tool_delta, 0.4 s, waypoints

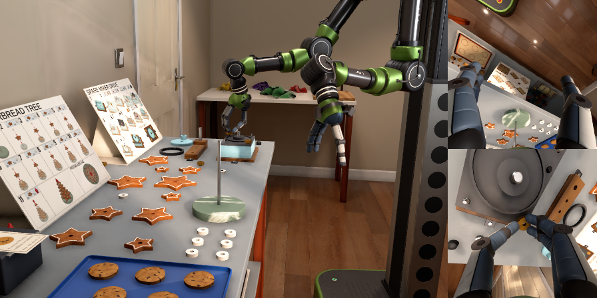R 32 361 1738, -29 95 -12, -87 -31 -39, 10, tips 0 -14 146, 12 13 148, -12 14 147. L 288 319 1207, 0 100 0, 35 0 -94, 126, tips 0 75 145, 12 -74 147, -12 -74 147. Base. Camera 1302, 0 25 97, 100 -1 0

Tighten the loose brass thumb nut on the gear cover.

R506504501501461622490t500512496i500488495m500490496 L500500500500500500500m500500500 B500500500
